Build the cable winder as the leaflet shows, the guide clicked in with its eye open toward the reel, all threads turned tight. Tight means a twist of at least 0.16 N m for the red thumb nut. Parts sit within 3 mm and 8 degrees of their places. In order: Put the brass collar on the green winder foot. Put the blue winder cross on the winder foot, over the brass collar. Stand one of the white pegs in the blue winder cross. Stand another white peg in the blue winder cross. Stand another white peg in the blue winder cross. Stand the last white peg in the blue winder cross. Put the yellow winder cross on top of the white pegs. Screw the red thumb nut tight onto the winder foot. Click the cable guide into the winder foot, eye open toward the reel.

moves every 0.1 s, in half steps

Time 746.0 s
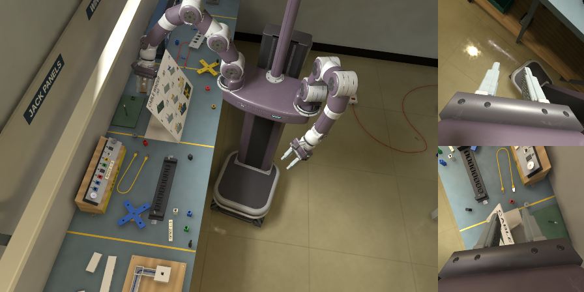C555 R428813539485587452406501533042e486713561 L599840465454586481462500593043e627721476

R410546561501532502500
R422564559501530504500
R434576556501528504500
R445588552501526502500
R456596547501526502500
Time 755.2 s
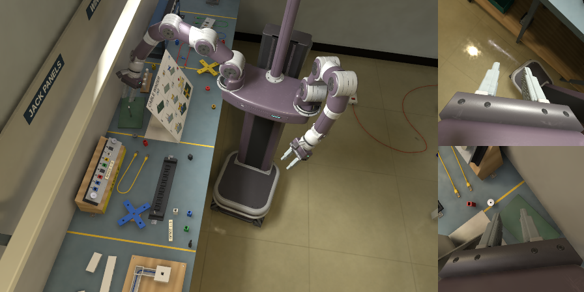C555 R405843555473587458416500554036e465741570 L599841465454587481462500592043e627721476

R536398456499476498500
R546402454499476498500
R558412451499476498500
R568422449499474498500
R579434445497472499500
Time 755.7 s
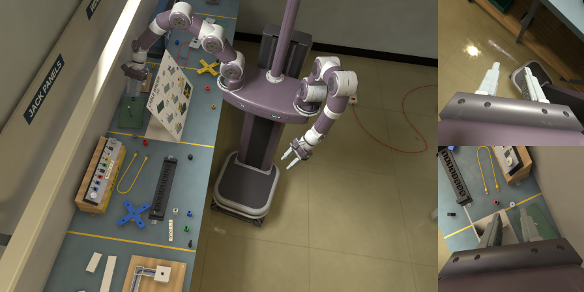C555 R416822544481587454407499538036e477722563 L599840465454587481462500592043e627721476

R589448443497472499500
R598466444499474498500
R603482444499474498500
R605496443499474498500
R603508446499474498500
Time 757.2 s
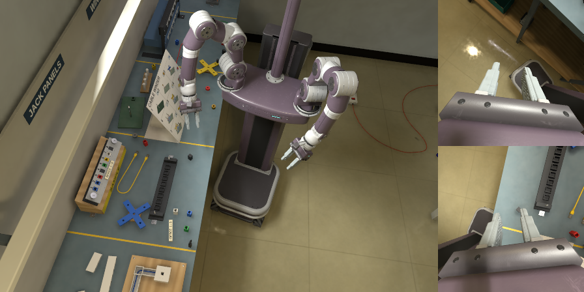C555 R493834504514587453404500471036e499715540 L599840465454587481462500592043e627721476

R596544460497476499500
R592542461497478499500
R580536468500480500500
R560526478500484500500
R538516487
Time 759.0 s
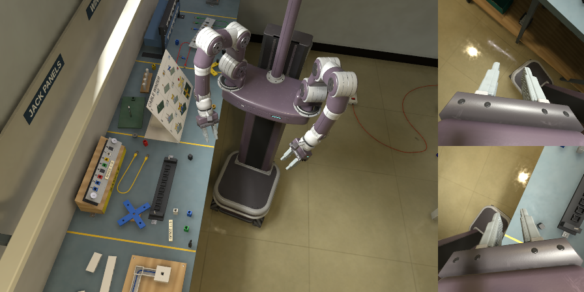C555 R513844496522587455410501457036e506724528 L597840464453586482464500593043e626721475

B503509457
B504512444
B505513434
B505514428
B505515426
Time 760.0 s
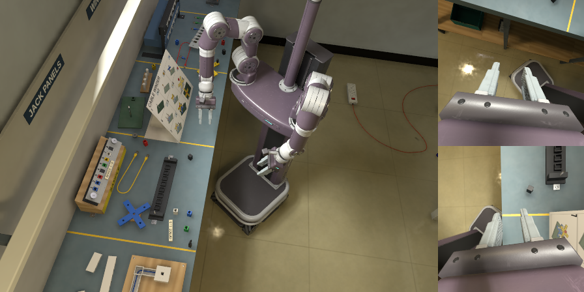C555 R504844521501587450400501498036e512724553 L568841456450587503506500600043e598721454

B501504479
B501501490
B502501487
B503502473
B505504457
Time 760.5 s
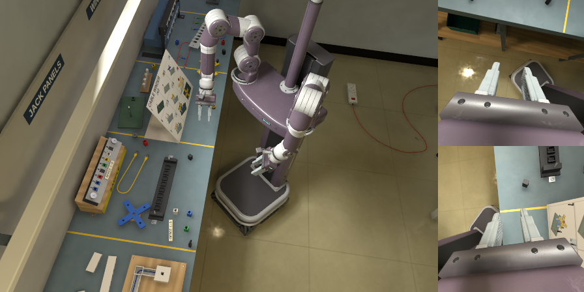C555 R503844527497586450400501507036e513724557 L561840457450586508515500599043e591721452

B507504444
B509505434
B510505428
B510506425
B510505426
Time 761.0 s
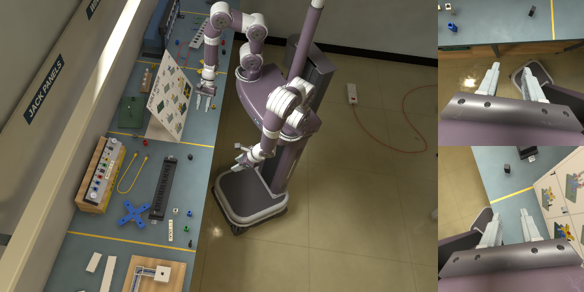C555 R500844544485587452405501532036e518724571 L539841462454587520539500592043e569721450

B509505429
B508504438
B506504449
R502498501 B505503464
B503502479
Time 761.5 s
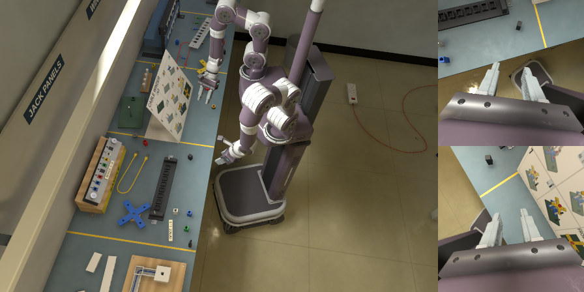C555 R501844558476586456413501549036e524724581 L524841470458587528555500583043e549721453

B501501490
B502502487
B504503473
B507505457
B510506444
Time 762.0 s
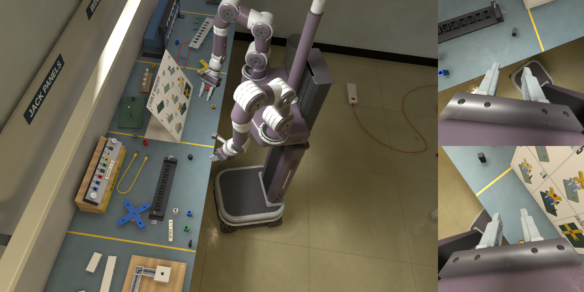C555 R503843564472586458418500557036e527724585 L517840474461586532563500577043e541721455

B512508435
B512508428
B513509425
B513508426
B512508431
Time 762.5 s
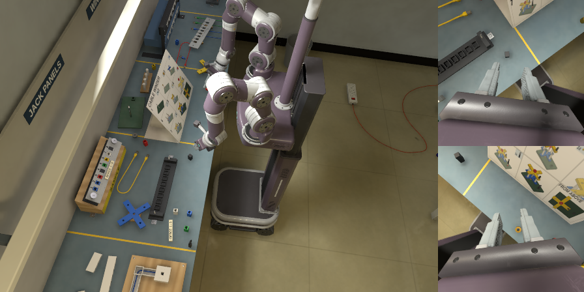C555 R508843579462587467435501576036e536724593 L498841489471587541581500559043e518721464

B510507440
B508506451
B506504464
B503502480
B500501490
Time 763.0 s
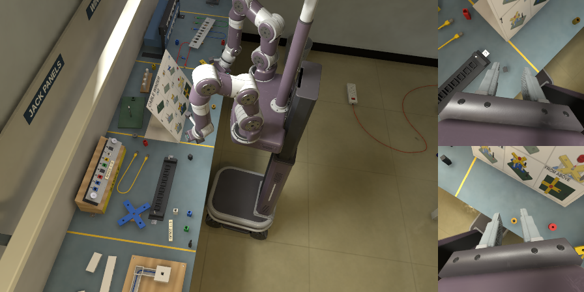C555 R512844587458587473446501584036e544724597 L491841499477587544588500547043e505721472

B497501486
B493502472
B489503456
B486505443
B484506433
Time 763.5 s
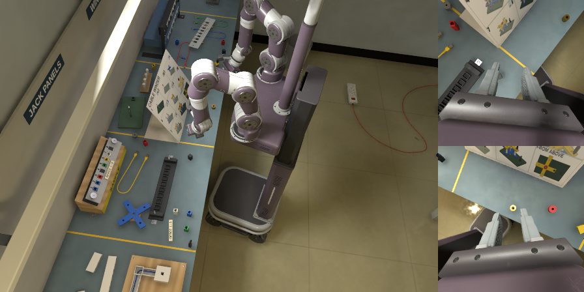C555 R526844592455587479458501591036e556724598 L493840508483587547594500534043e503721479

B483506427
B483506424
B483506427
B484506432
B486505441
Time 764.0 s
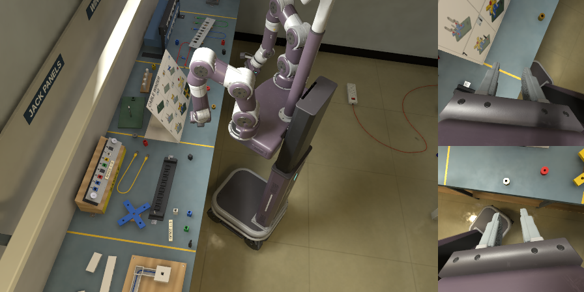C555 R553844597451586491483501599036e584724595 L499840524496587550600500509043e501721494

B489504453
B492503467
B496501483
B499501490
B499502484
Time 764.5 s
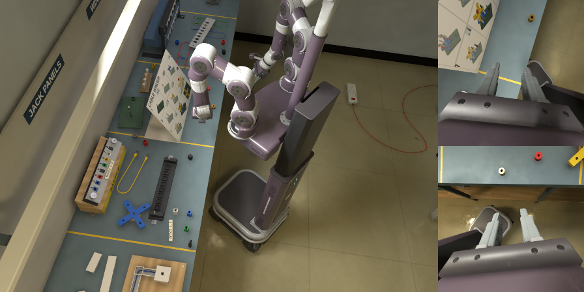C555 R562843597450586496492500600036e595724592 L502840530500587550600500500043e502721500

B498505468
B497507453
B496508441
B495509432
B495510426
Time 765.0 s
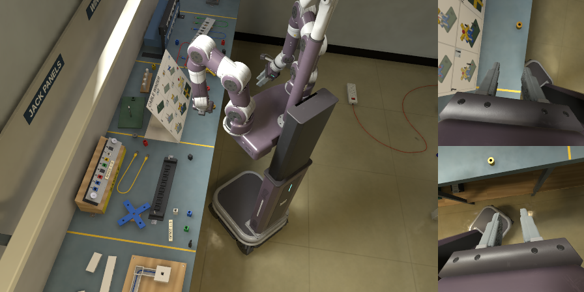C555 R578844597450587505512501599036e607724586 L506840542510587549598500480043e500721511

B495511424
B496510427
B496510433
B496508444
B497506456
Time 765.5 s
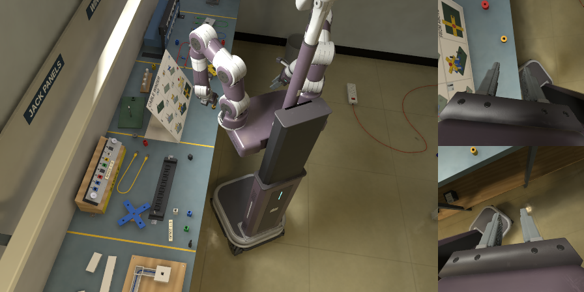C555 R596843592453587517535501594036e623724574 L513841556521587545591500458043e500721528

B498504470
B499502486
B499502490
B499506481
B498511465
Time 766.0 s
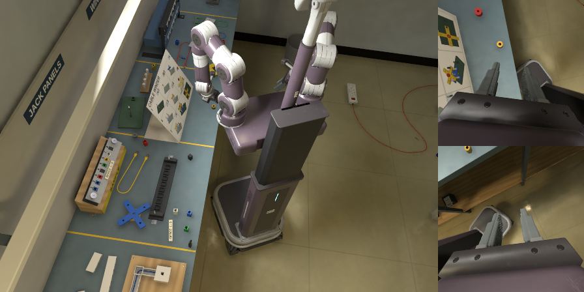C555 R602844590454586520542501591036e627724569 L516840560524587544587500451043e501721533

B497516450
B497520438
B496522430
B496523426
B496523425
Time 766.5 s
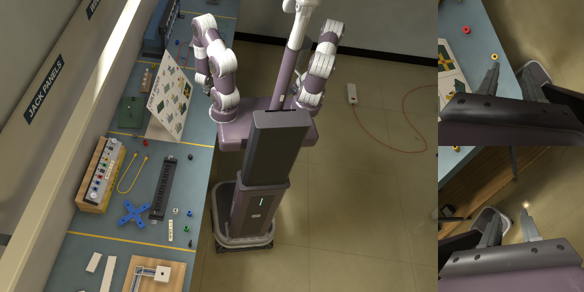C555 R612843578460586531562501579036e632724553 L521840569534587537573500432043e501721546

B497523428
B497520436
B497517447
B498512460
B498508475
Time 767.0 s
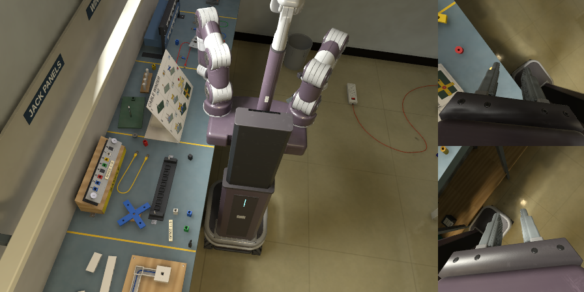C555 R617843567467587538575500566036e633724537 L527841575540586530559500420043e503721558

hold
hold
hold
hold
hold
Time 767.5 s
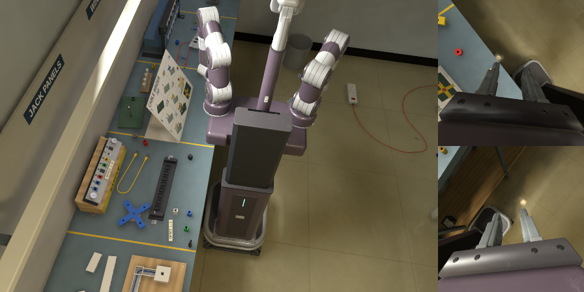C555 R618844566467587538576501564036e632724536 L528840576541587529558500419043e504721559

L490520503500498500500
L481542507502496500500
L472564512502494498500
L464578517502492498500
L460586518502490500500
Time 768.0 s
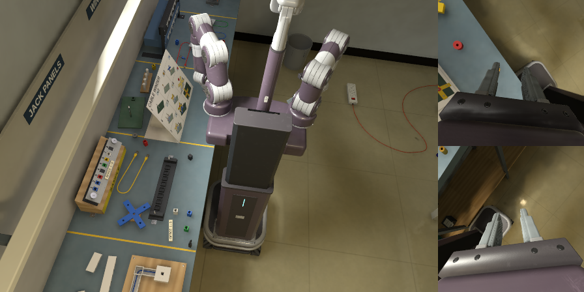C555 R618843566467587538576501564036e633724536 L522855579541586532562499421043e496734566

L460586516502490500500
L464580515502492500500
L468572513502492500500
L475556510502494500500
L483538507
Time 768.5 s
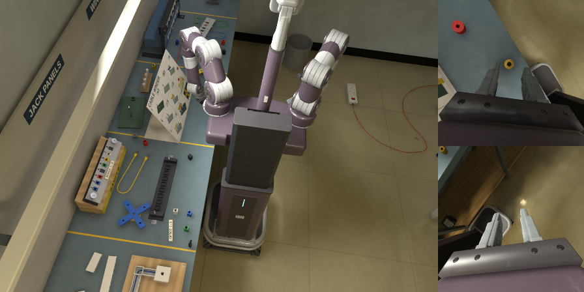C555 R618843566467587538576501564036e633724536 L514874583540584535566499425043e486755570

L490518503500496502500
L496504501
hold
hold
L511512506
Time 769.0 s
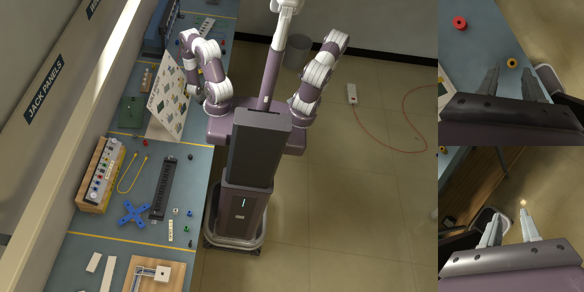C555 R618844566467587538576501564036e632724536 L513876583539585536568500426043e485758571

L522526513
L524532515
L520530513
L516526510
L513524508
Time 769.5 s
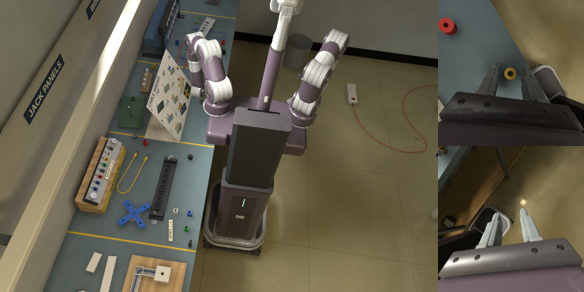C555 R618844566467587538576501564036e632724536 L519884587539585535568500426043e491765575

L507514505
hold
hold
hold
L500498498500500500460
L500498498500502500460
